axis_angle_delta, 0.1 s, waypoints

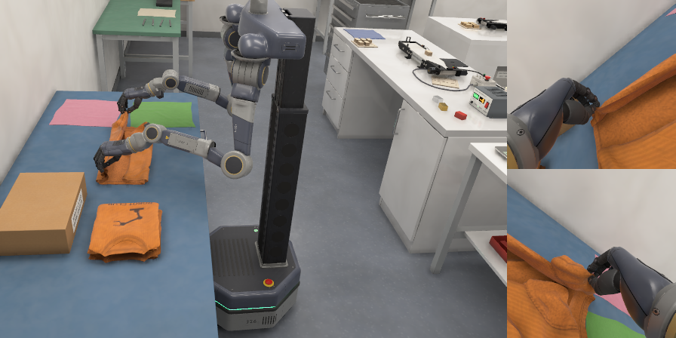R 523 -186 899, 39 0 -92, 92 -1 39, 0, tips 12 49 120, 23 56 126, 3 58 126, -13 50 122, -28 51 109. L 568 162 853, 39 -4 -92, -92 9 -39, 0, tips 15 -52 120, 26 -55 125, 4 -56 125, -12 -51 122, -28 -53 109. Base. Camera 319 1609 1727, -17 -84 -52, -99 15 7

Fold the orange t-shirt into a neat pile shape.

right position: -1.2 0.3 -1.5; rotation: -0.10 0.99 -0.03 1.1; thumb: 0.7 2.8 -1.7; index: -0.3 -2.2 -1.0; middle: 0.2 -1.3 -0.6; ring: 0.0 0.1 0.0; little: 0.0 0.1 0.0
left position: -0.5 0.2 -0.2; rotation: 0.08 1.00 -0.01 1.2; thumb: 0.5 -2.5 -1.6; index: -0.6 1.8 -0.8; middle: 0.1 1.1 -0.5; ring: 0.0 -0.1 0.0; little: 0.0 -0.1 0.0
base: 0.0 0.0 0.0
